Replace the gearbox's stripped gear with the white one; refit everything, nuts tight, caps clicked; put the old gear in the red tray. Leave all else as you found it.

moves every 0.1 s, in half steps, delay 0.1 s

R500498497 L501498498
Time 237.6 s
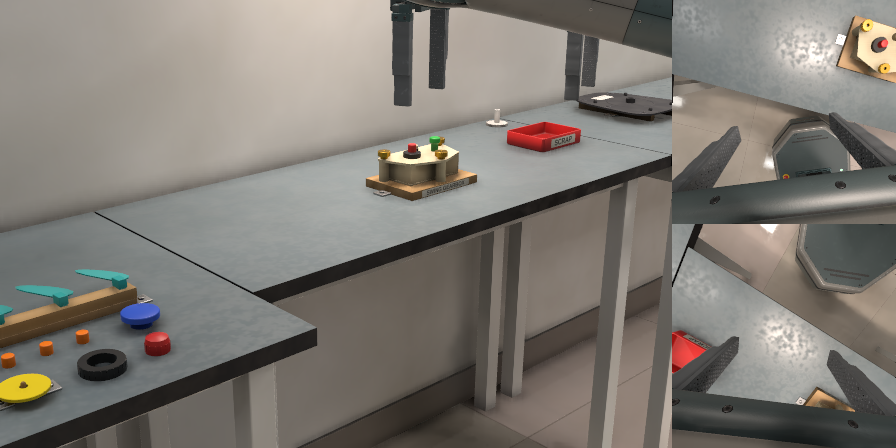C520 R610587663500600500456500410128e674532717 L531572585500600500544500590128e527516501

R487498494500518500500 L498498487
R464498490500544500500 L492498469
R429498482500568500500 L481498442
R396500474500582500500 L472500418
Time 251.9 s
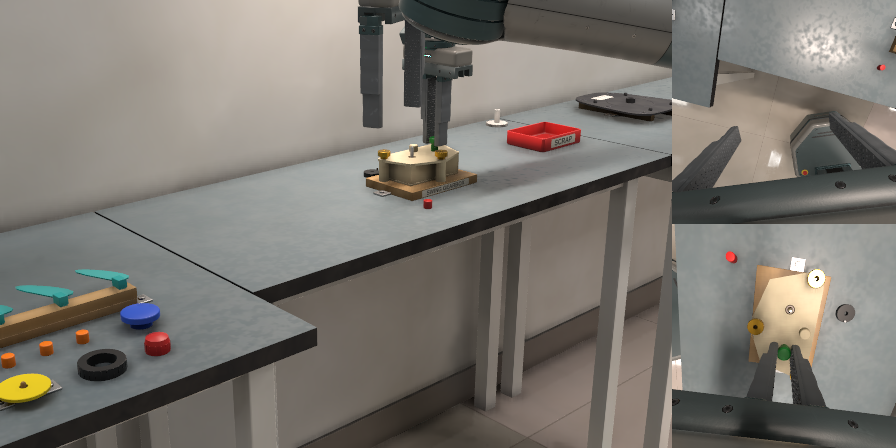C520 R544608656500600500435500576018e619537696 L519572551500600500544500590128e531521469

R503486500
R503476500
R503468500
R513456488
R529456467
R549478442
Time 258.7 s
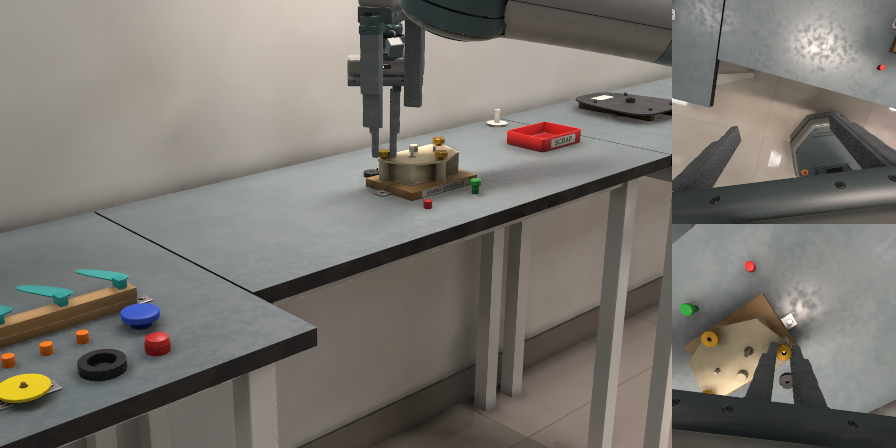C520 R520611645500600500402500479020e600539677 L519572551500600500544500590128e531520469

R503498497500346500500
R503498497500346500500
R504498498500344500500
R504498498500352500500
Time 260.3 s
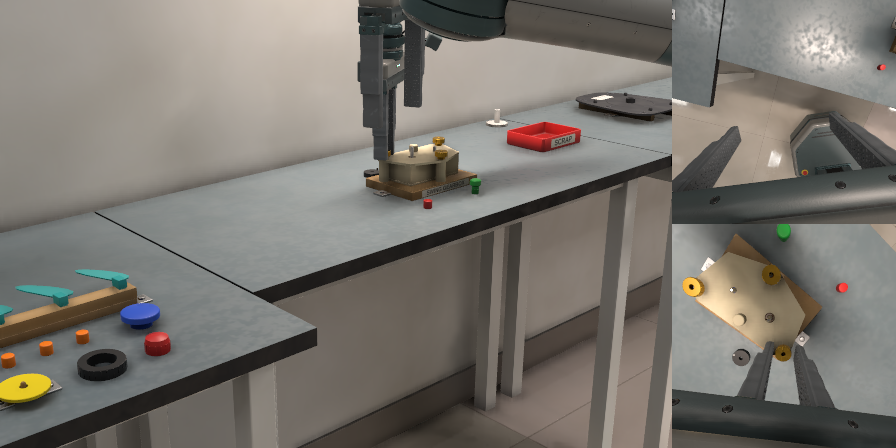C520 R520611645500600500450500413030e599540677 L519572551500600500544500590128e531520469

R503498500500652500500
R503498500500654500500
R503498500500654500500
R502498501500654500500
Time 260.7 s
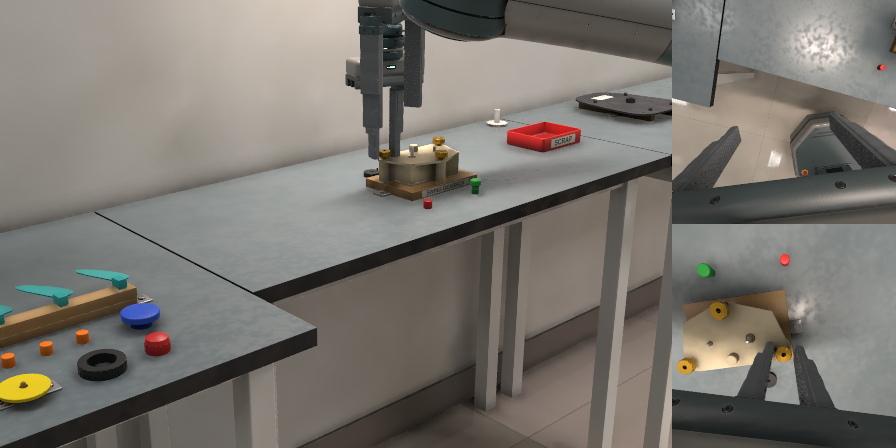C520 R520611644500600500402500479030e599540677 L519572551500600500544500590128e531520469

R502498501500654500500
R502498501500654500500e497496495
R503498500500654500500
R503498500500654500500
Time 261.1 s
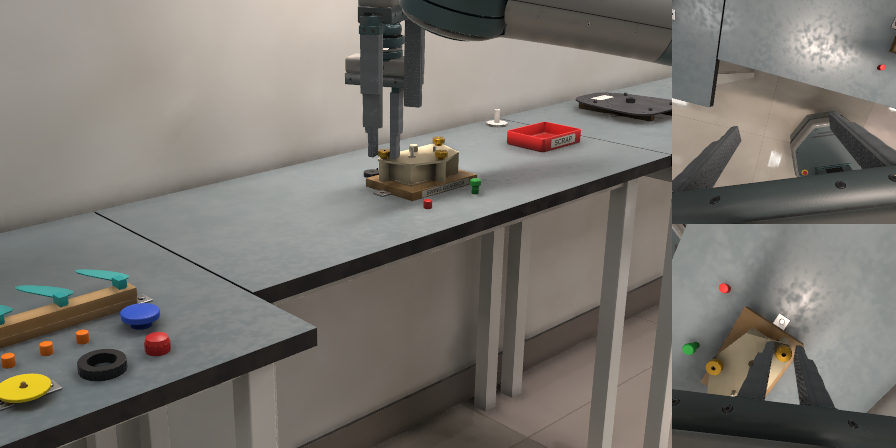C520 R520611645500600500419500558030e599539677 L519572551500600500544500590128e531520469

R503498500500654500500
R503498500502654501500
R503496500502654501500
R503496500502654501500
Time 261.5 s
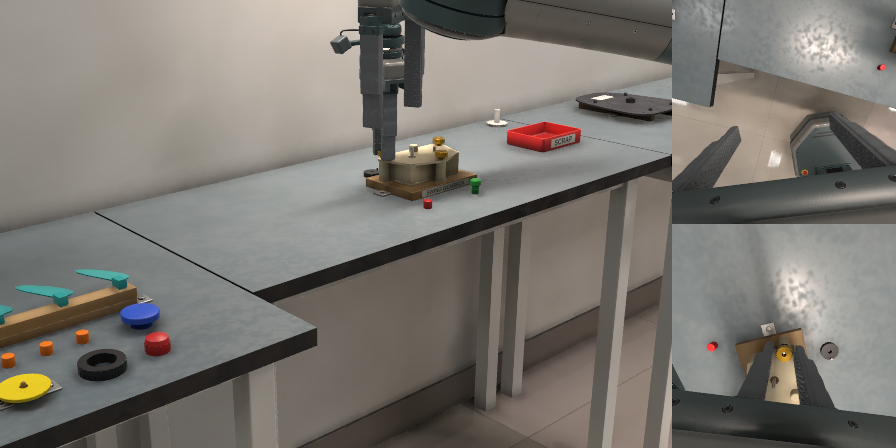C520 R520611645500600500489500599030e599539677 L519572551500600500544500590128e531520469

R503496500499654502500
R502498501499654502500
R502498501499654502500e498496496 Le499502504
R503498500500654500500
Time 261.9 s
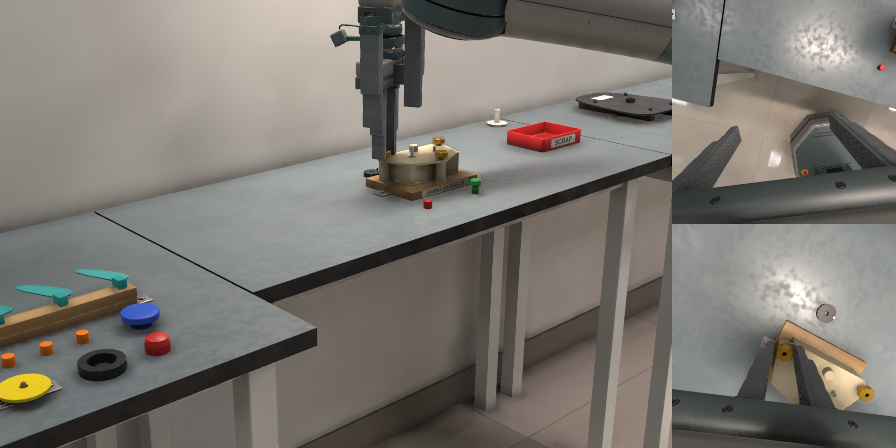C520 R520611644500600500566500575030e599539677 L519572551500600500544500590128e531520469

R503498500500654500500
R503498500500646500500
R504498501500608500500
R503498503500564500500
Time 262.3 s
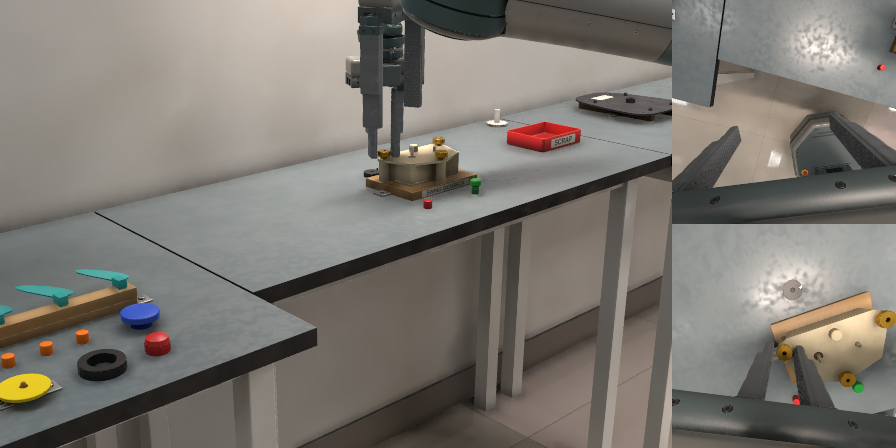C520 R520611644500600500600500507030e599538677 L519572551500600500544500590128e531520469

hold
hold
R503498500
hold
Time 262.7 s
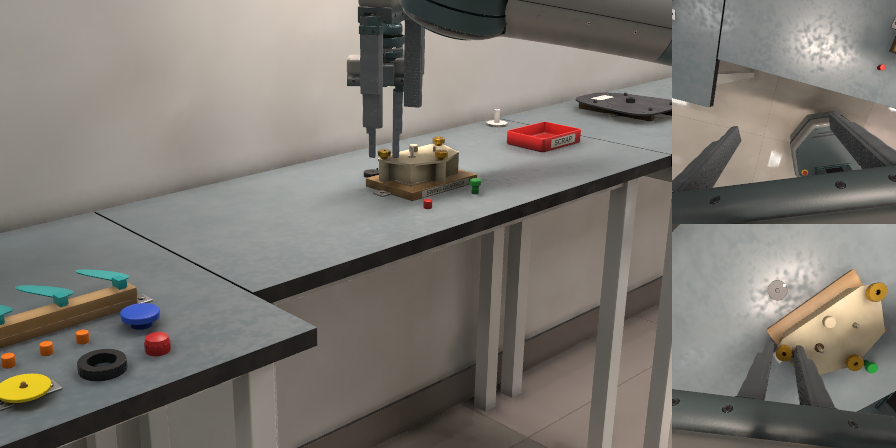C520 R520611645500600500600500495030e599538677 L519572551500600500544500590128e531520469

R503498500500496500470
R503498500500486500500
R503498500500470500500
R503498500500432500500
R503498500500394500500
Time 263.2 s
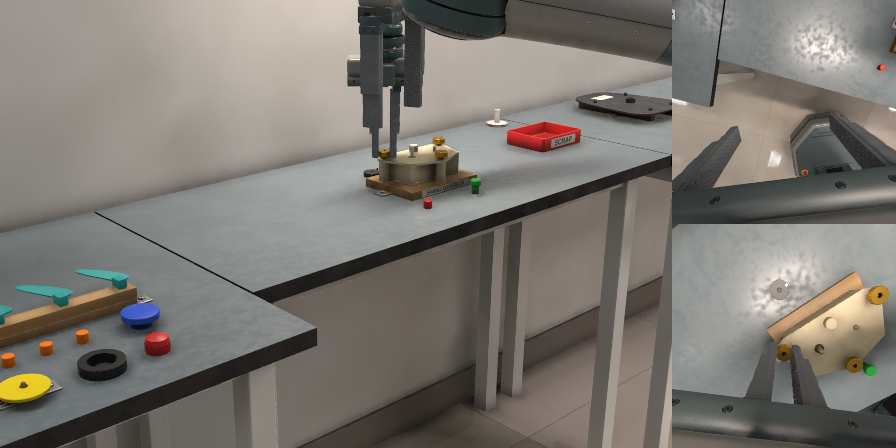C520 R520611645500600500600500504020e599538677 L519572551500600500544500590128e531520469

R503498500500366500500
R503498500500354500500
R503498500500348500500
R503498500500346500500
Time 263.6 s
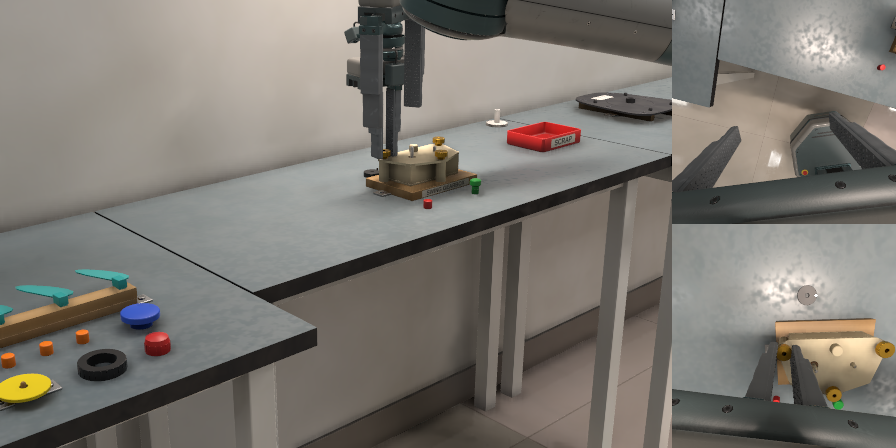C520 R520611645500600500574500567020e600539677 L519572551500600500544500590128e531520469

R503498500500346500500
R503500500500346500500
R503500500500346500500
R501500498500346500500
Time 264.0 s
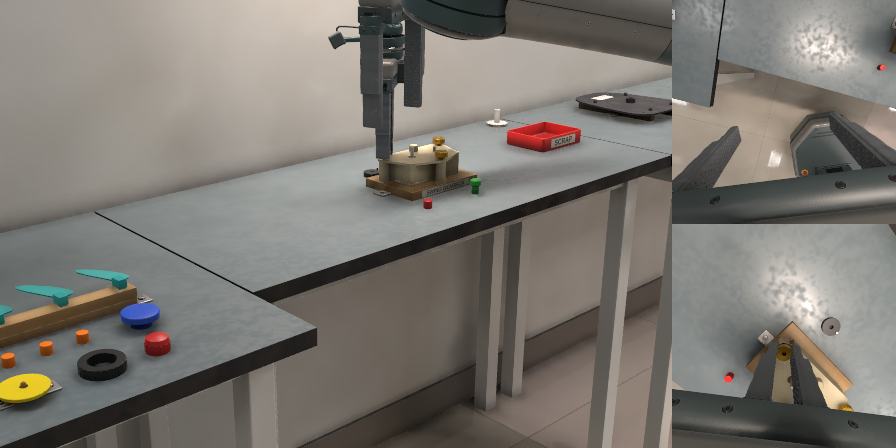C520 R520611645500600500510500599020e600539677 L519572551500600500544500590128e531520469

R501500498500346500500
R501500498500346500500
R501500498500346500500
R501500498500346500500
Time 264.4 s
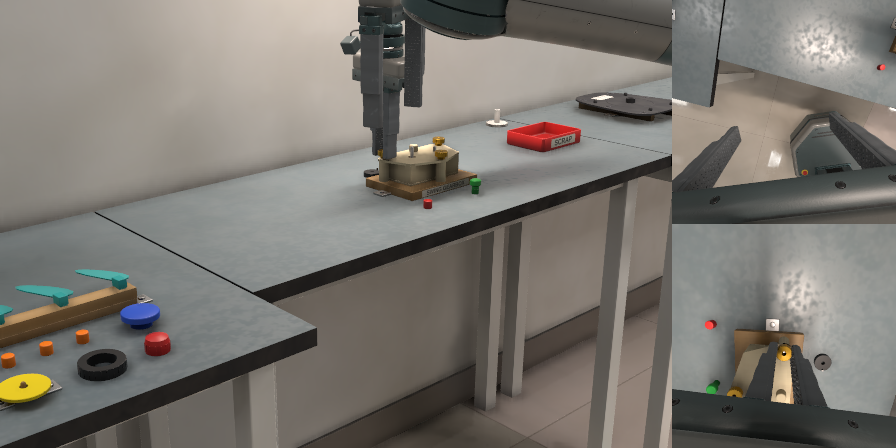C520 R520611645500600500426500567020e599540677 L519572551500600500544500590128e531520469

R501500498500344500500
R501500498500344500500
R501500498500344500500
R501500498500346500500e495500496
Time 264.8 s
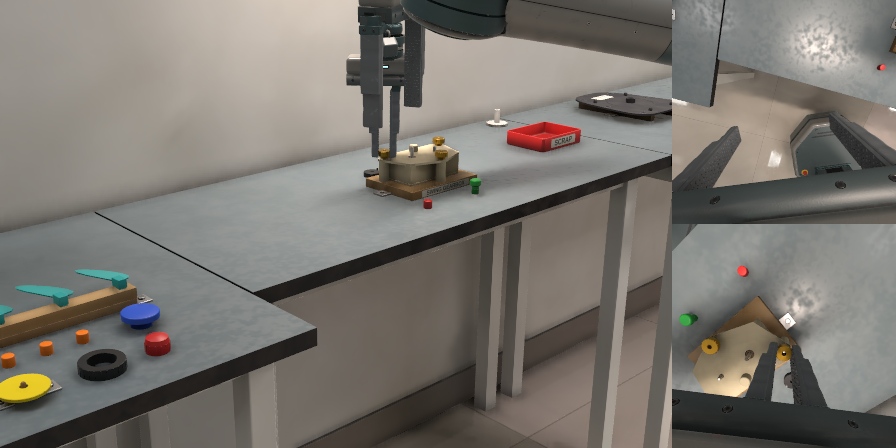C520 R520611645500600500401500489020e599540677 L519572551500600500544500590128e531520469

R504500498500346500500
R504500498500346500500
R504500498500346500500
R504500498500354500500
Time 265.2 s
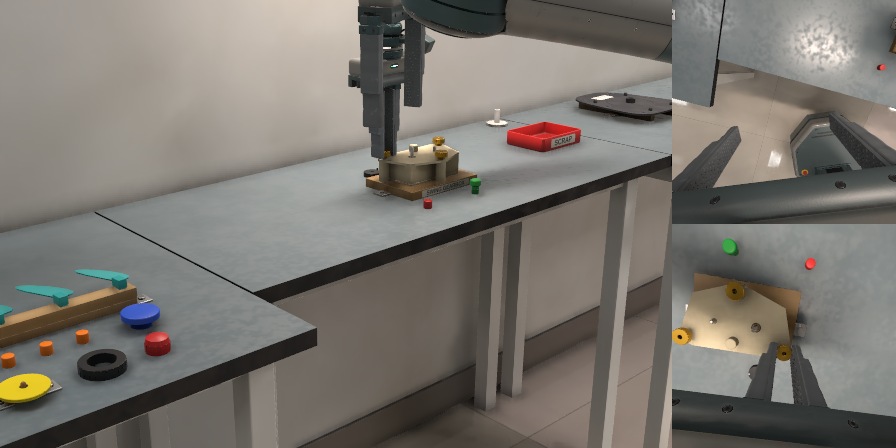C520 R520611645500600500441500419020e599540677 L519572551500600500544500590128e531519469

R504500498500392500500
R504500498500436500500
hold
hold
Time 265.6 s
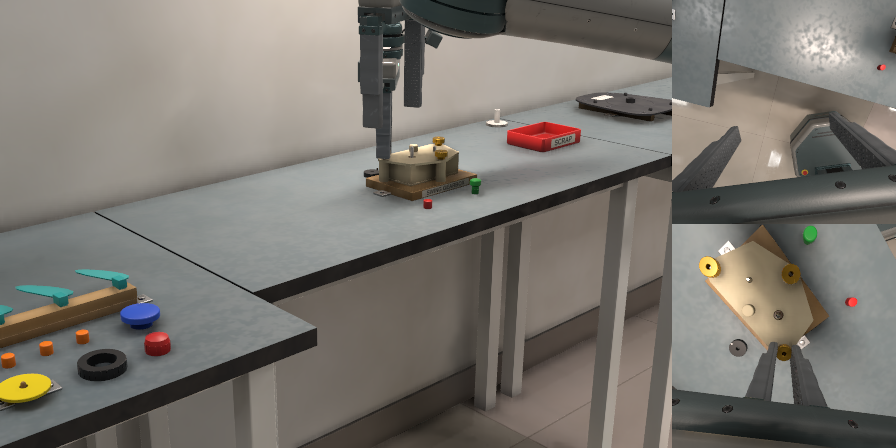C520 R520611645500600500493500400020e599540677 L519572551500600500544500590128e531519469

hold
hold
R503500500500512500510
R503500500500532500500
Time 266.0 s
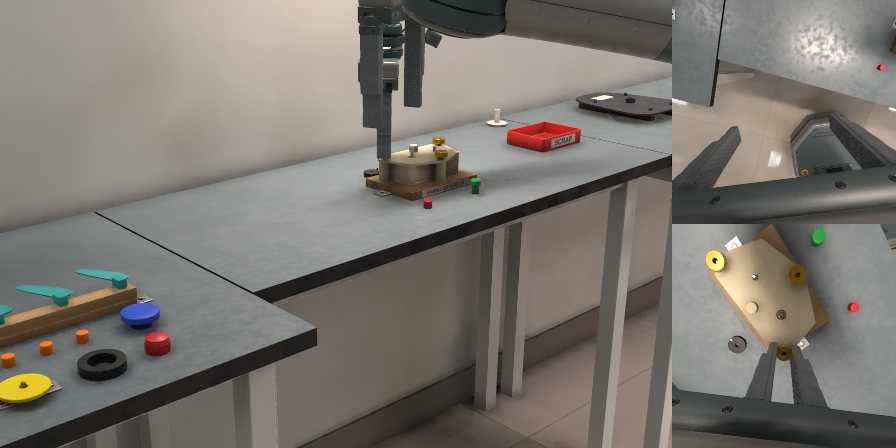C520 R520611645500600500496500400020e599540677 L519572551500600500544500590128e531519469

R503500500500570500500
R503498500500608500500
R503498500500634500500
R503498500500648500500
